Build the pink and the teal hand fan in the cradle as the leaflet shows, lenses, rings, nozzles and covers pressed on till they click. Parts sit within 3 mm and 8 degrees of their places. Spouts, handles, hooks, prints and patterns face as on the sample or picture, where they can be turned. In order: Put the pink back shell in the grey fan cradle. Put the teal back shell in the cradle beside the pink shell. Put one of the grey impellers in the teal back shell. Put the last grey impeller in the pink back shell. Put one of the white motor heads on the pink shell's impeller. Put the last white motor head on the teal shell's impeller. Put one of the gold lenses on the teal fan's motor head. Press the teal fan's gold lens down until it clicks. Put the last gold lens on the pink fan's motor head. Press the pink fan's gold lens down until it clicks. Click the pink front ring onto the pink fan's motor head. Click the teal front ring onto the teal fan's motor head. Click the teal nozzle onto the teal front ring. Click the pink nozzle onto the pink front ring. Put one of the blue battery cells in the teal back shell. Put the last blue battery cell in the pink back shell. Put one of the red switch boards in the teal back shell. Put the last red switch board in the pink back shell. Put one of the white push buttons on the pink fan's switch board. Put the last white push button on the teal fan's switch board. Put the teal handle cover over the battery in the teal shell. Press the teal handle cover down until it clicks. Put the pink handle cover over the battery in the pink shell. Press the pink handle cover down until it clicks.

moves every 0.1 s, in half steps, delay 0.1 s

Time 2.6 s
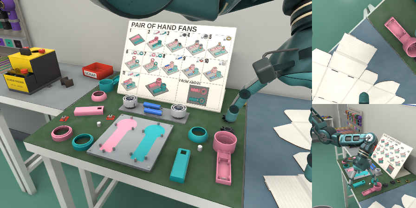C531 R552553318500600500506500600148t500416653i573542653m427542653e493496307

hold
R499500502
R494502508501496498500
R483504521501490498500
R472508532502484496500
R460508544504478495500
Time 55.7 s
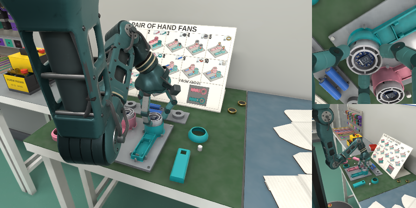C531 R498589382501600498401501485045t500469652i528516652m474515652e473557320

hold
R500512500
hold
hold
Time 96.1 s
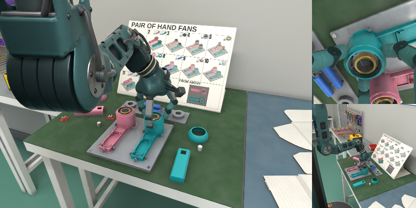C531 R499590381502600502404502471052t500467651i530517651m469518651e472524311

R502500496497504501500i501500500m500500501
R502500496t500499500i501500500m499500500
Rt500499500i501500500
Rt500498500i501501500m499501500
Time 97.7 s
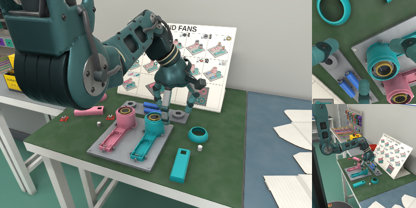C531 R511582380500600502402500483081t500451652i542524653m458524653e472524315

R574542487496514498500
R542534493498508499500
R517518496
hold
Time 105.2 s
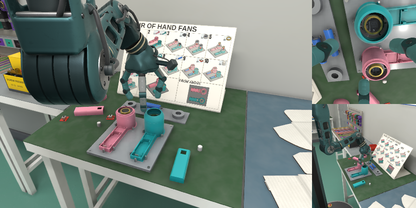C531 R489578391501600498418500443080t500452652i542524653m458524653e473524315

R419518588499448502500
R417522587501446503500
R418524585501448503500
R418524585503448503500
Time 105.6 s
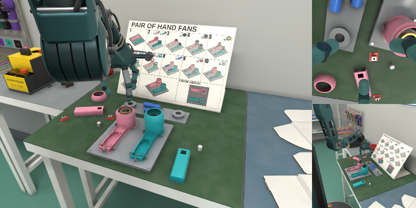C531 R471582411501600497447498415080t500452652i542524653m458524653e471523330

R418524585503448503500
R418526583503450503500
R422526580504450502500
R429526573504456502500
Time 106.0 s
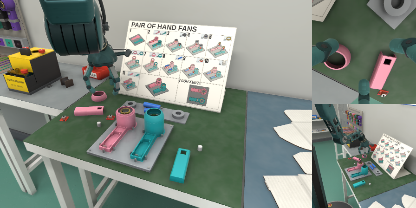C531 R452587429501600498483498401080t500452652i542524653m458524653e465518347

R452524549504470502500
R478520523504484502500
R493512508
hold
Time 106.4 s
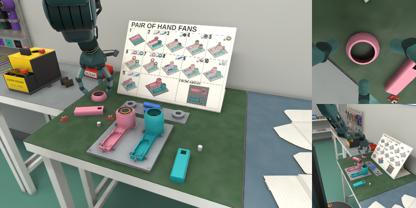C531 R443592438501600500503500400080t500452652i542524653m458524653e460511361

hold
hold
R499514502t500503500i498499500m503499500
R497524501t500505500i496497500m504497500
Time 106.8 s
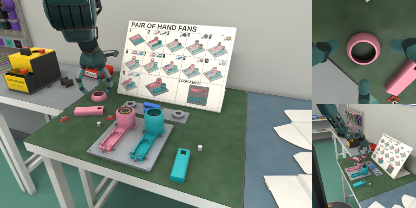C531 R443592438500600501503501400080t500452652i542524653m458524653e460510361

R497526501
R500526500t500505500i496497500m505497500
R500522500t500505500i495497500m505497500
R501516498t500505500i495497500m505497500
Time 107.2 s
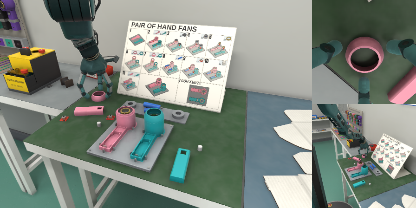C531 R443598438500600500503500400071t500457652i538522653m462522653e459507365

R498510499t500505500i495497500m505497500
Rt500505500i495497500m505497500
R500502500500498500500t500505500i495497500m505497500
Rt500502500i498499500m505497500
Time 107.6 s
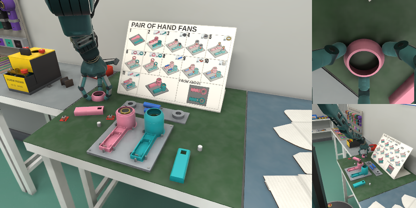C531 R443600438500600501503501400057t500463652i532519653m468518653e458505368

Rt500503499i495497498m505497498
Rt500507498i490494497m510494497
R503502499t500510497i486492495m514492495
R503494499
R503486497500502500500
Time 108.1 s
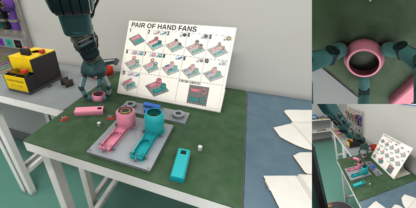C531 R443600438500600500504500400055t500465652i531518652m470518652e458505368

R512476486500504500500m512493496
R524470469498506499500
R537466448499510497500
R547464433499512497500
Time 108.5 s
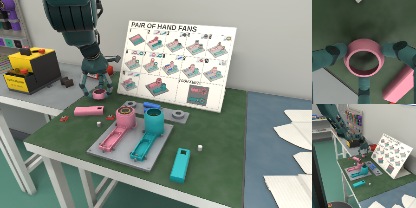C531 R446596435500600500501500400054t500465652i531518652m470517652e461512358

R556462421498512499500
R562458413500514500500
R564458407500514500500
R565460406498514499500
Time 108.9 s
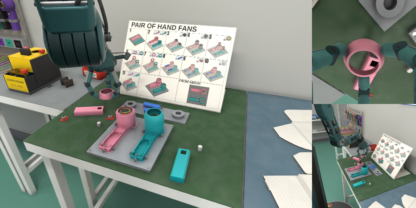C531 R457587418501600500491500400054t500465652i531518652m470517652e468522336

R565468406498514499500
R562478407500514500500
R551492424502512501500
R534506449500508500500
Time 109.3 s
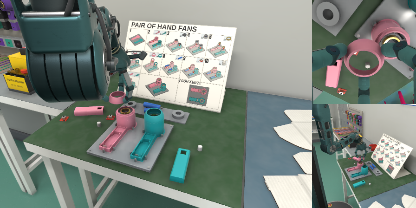C531 R471580397500600500481500402054t500465652i531518652m470517652e473524314

R517510475
hold
R501502503
hold
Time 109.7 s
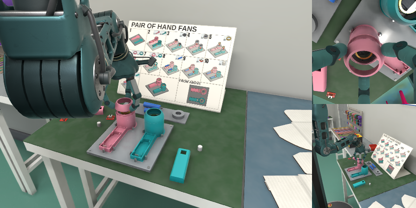C531 R476581390500600500477500403054t500465652i531518652m470517652e473524306

hold
R501508498503500499500t500508498i490494497m510494497
R502518496504500500500t500506499i492495498m508495498
R500518496t500505499i493495498m507496498
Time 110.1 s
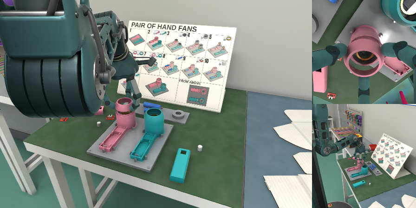C531 R476581390500600500477500403054t500465652i531518652m470517652e473524306

R501514498i494496498m506496498
R500512500t500504499i495496499m505496499
R500510500i495496499m505497499
R500510500i495496499m504497499
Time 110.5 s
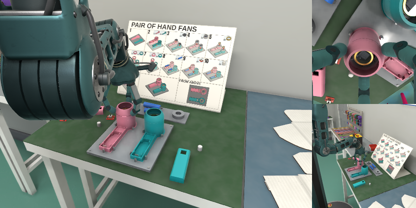C531 R476585390500600502477502403055t500464652i532518652m469518652e473524305

R500514500t500503499i496496499m504497499
Ri496496499m504497499
Ri496496499m504497499
Ri496496499m504497499
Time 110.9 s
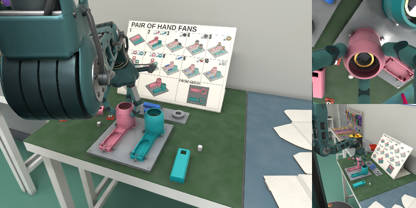C531 R476586390501600502478502403055t500464652i532518652m469518652e473524306

hold
Rt500506499i491493498m508495498
Rt500520493i475484489m524486489
Rt500533485i459475475m540477475
Rt500540478i452472464m547473464
R500506500m546473465
R501512498i453472465m546473466
R501518498i453472465
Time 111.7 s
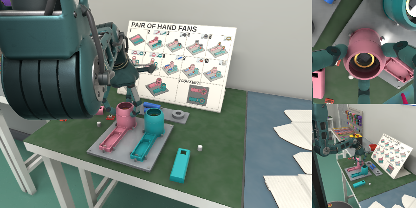C531 R476587390501600502477502403052t500466651i531518652m471517651e473524306

R501524498i452472465
R500528500
R501528498
hold
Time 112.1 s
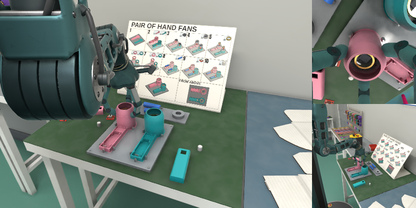C531 R476587390501600503478503403052t500467650i531518651m471517651e473524306

hold
R501512498t500520492i472484488m527484488
R501500498t500499500i499500501m501500501
R501500498i500500501m499500500
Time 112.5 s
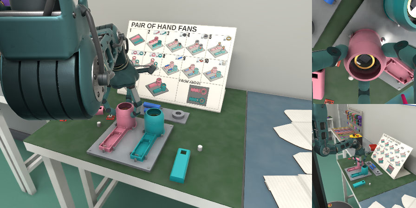C531 R476587390501600503478503403052t500467650i531518651m471517651e473524306

R501500498t500499500i501500500
R501500498t500499500i501500500m499500500
Rt500499500i501501500m499501500
Rt500493501i505503500m494504501
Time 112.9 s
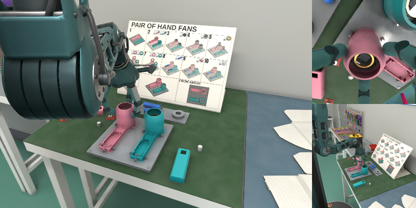C531 R476587390500600502478502403057t500464651i533519652m468518652e473524306

Rt500491501i506503500m492505500
Rt500493501i504502500m494503500
Rt500501501i498499500m502499500
R500484500t500509500i492496500m509495500
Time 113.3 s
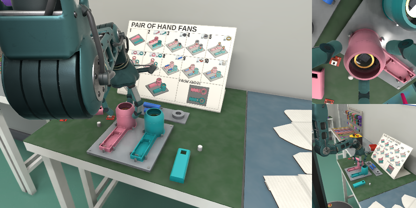C531 R476587390500600502477502403070t500457652i537522652m463522652e473524306

R502466501t500512500i490494500m510494500
R507456509500502500500t500512500i490494500m510494500
R517456522500504500500t500511500i490494500m510494500
R537472552500510500500t500502499i496498499m503498499
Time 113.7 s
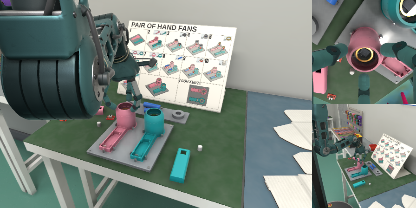C531 R477581390501600502477502403050t500467652i529517652m471517652e473524306

R559496583498516499500t500501500i499500500m500500501
R571520596497518501500t500503500i497498500m503498500
R570538592497516501500t500505500i495497499m505497499
R552542567498512499500t500500501i500500501m501499500
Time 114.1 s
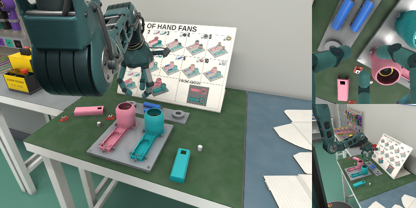C531 R486578403500600501469501405041t500471652i525514652m475515652e474524323

R528536537501508498500t500500501i499500500m501500500
R510522513t500505498i494496498m506496498
R502508501t500502500i499499500m501500500
Rt500506498i493496498m506496498
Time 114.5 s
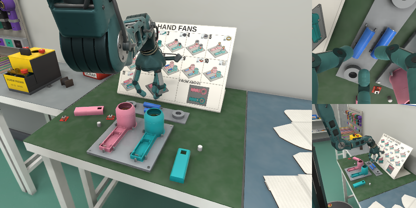C531 R496586416500600500461500408033t500475652i521512652m479512652e476522335

Rt500498501i502501501m498501501
R499502502i502501501m498501501
R500516500t500497501
R500532500500502500500
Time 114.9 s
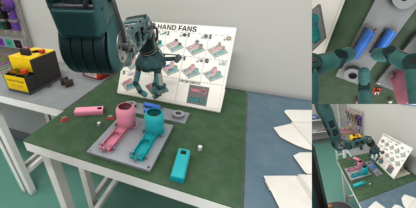C531 R496587416500600500461500408029t500476652i519511652m481511652e476522335

R501540498
R498540499
R500534500
R500528500
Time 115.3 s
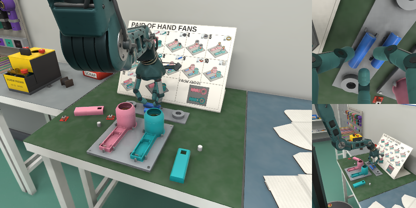C531 R496594416500600500460500408031t500475652i521512652m479512652e477522336

R500516500
hold
hold
hold
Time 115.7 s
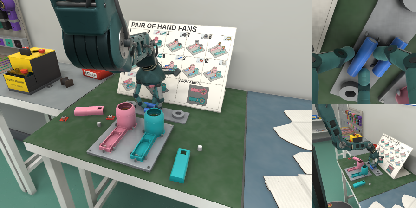C531 R496599416500600500460500408032t500475652i521512652m479512652e477521337

R500504500t500505500i496498500m504498500
hold
Rt500505500i496498500
R500502500t500499500i501500500m504497500
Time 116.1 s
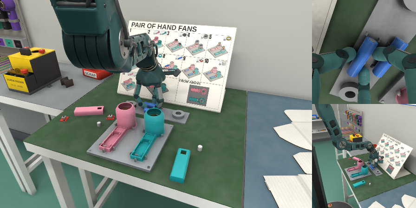C531 R496599416500600500460500408028t500478652i519511652m480511652e477521338

Rt500503498i496498498m504498498
Rt500509496i490494495m510494495
Rt500514494i485491492m515491492
R502496501t500515494i486491493m515491492
